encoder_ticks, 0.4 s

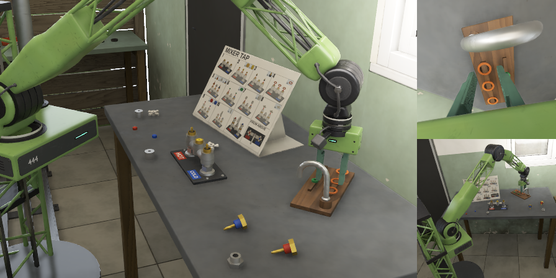R joints -6 49 82 0 49 94, 979 100 45, -1 0 -100, -100 -4 1, 42. Torso joints 563. Base. Camera 1212 -977 616, -42 81 -40, 89 46 0
1978,2602,2985,2050,2610,3116,42,563,0,0,2048

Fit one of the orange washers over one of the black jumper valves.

1979,2605,2980,2053,2607,3136,42,563,0,0,2048
